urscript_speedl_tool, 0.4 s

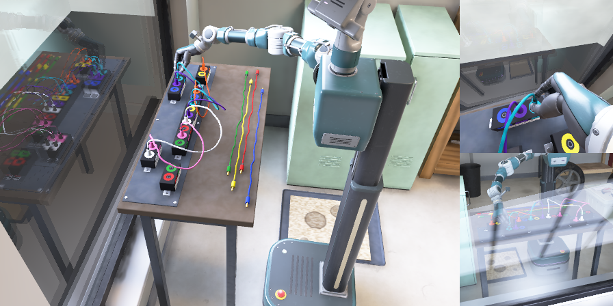R -223 1036 1624, -34 81 -47, -77 4 64, 1, tips 13 35 125, 17 58 127, 6 45 63, -10 43 56, -22 42 51. Base. Camera 1120, 0 69 73, 100 0 0

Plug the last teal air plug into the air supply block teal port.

speedl(in_tool([-0.004, 0.002, 0.008, 0.01, 0.00, 0.00]), a=5)
rq_move(255)
set_thumb([0.000, 0.000, 0.000])
set_index([0.000, 0.000, 0.000])
set_middle([0.000, 0.000, 0.000])
set_ring([0.000, 0.000, 0.000])
set_little([0.000, 0.000, 0.000])
set_base([0.000, 0.000, 0.000])
